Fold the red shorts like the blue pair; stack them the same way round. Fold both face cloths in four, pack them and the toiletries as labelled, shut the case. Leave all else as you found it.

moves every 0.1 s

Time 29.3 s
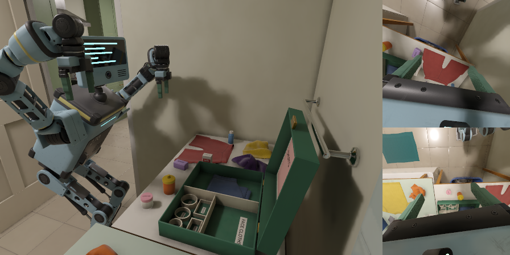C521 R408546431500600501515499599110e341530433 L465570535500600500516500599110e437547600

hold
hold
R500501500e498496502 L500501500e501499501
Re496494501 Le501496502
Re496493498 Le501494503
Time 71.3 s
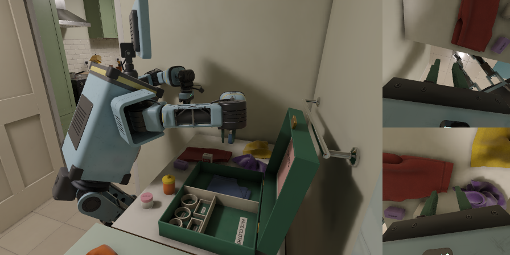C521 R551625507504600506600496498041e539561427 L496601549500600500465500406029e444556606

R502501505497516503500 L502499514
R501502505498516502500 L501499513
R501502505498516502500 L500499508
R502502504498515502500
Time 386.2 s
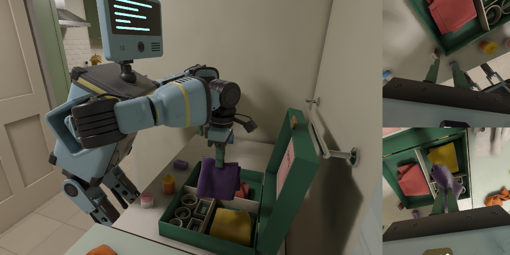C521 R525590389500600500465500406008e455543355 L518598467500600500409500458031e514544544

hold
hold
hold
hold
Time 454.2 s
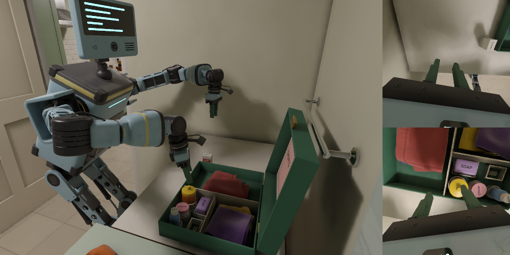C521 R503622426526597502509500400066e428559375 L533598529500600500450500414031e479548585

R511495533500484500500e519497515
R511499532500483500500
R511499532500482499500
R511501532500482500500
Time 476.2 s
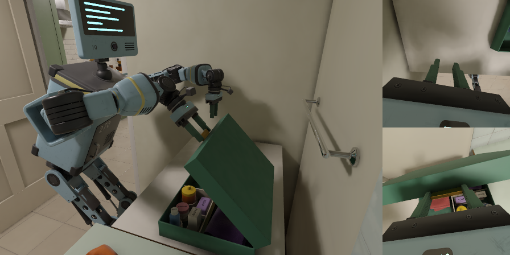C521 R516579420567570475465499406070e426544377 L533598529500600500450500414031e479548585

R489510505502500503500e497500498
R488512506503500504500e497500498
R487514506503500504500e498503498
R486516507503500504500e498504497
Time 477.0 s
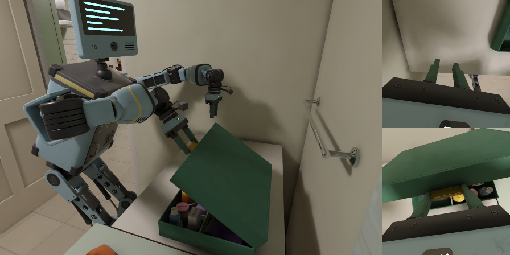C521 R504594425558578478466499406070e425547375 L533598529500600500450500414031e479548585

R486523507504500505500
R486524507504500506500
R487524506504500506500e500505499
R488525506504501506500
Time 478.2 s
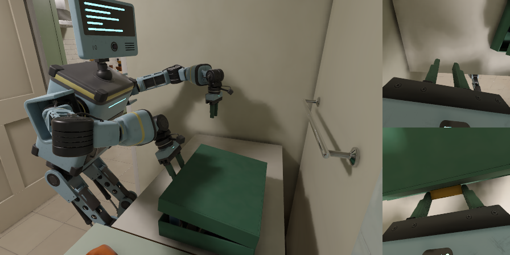C521 R493626429540591485466499406070e427559375 L533598529500600500450500414031e479548585

R496515502503501504500
R497513502502501504500
R497512502502501503500
R497510502502501503500
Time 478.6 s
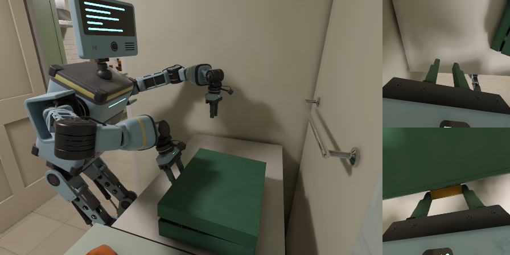C521 R492631429536592486466500406070e428561375 L533598529500600500450500414031e479548585

R498508502
R498506502501501502500
R498506502501501502500
R498506502
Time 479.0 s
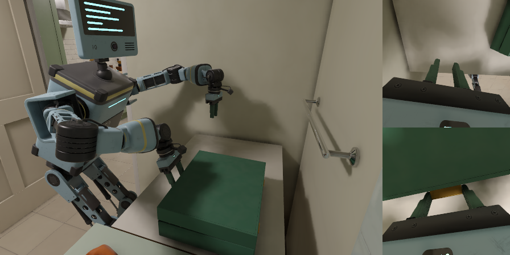C521 R492635429535593487466500406070e429563375 L533598529500600500450500414031e479548585

R498505502501501502500
R498504502501501503500
R498504502
R498503502501501502500
hold
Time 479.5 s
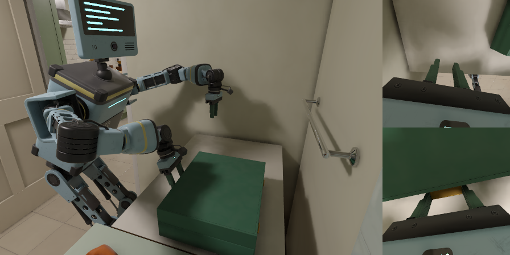C521 R492636429534593487466500406070e429564375 L533598529500600500450500414031e479548585

R498504501
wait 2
R498502502501501502522
hold
R500500500
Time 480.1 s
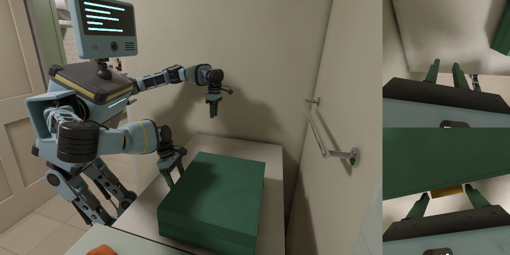C521 R491636430532594488466500406092e429564376 L533598529500600500450500414031e479548585

hold
hold
hold
hold
hold
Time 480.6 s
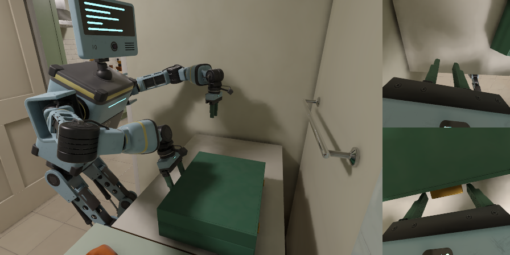C521 R491636430532594488465500406092e429564376 L533598529500600500450500414031e479548585

R495495502500500500504
R490490503500500500508
R488486504
R488483505
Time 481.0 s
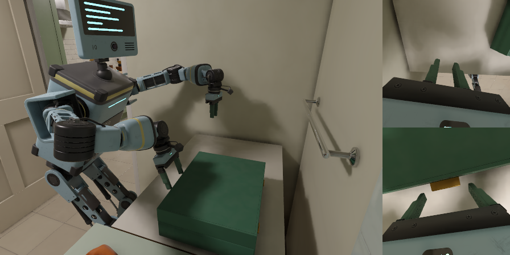C521 R487631431532594488465500406100e428562375 L533598529500600500450500414031e479548585

R488480504501500502500e495488498
R486478502502500504504e492487496
R485475500502500504500e490487495
R484471498501500504500
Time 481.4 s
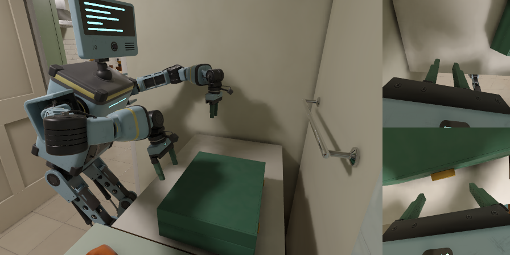C521 R481621432527596490465500406104e424557373 L533598529500600500450500414031e479548585

R484467495501500504500
R483465494502500505504
R482462493502500505500
R483462492501500504500
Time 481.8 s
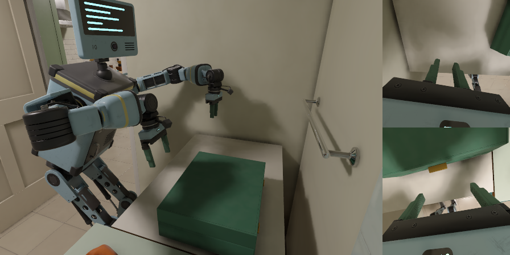C521 R473605429521597492465500406108e417552370 L533598529500600500450500414031e479548585

R489477495
R497493498e496493500
R501500500500500501500e500496501
R501500500
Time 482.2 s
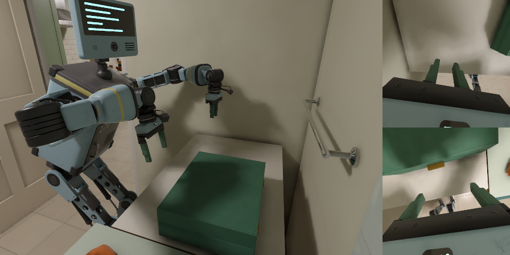C521 R472601428520598493465500406108e414549369 L533598529500600500450500414031e479548585

hold
hold
hold
hold
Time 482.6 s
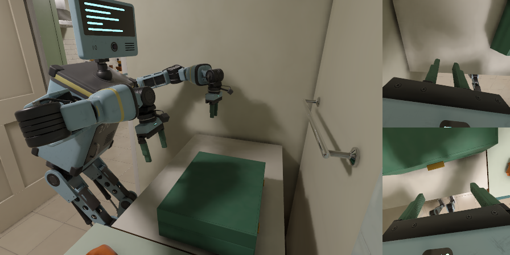C521 R472601428520598493465500406108e415549369 L533598529500600500450500414031e479548585

hold
hold
hold
hold
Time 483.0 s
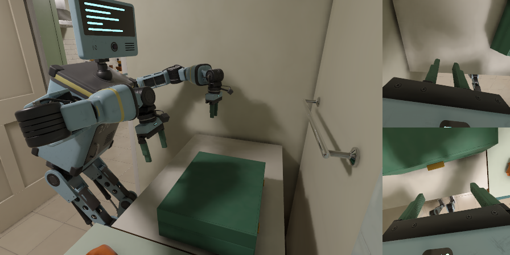C521 R472601428520598493465500406108e415549369 L533598529500600500450500414031e479548585

done
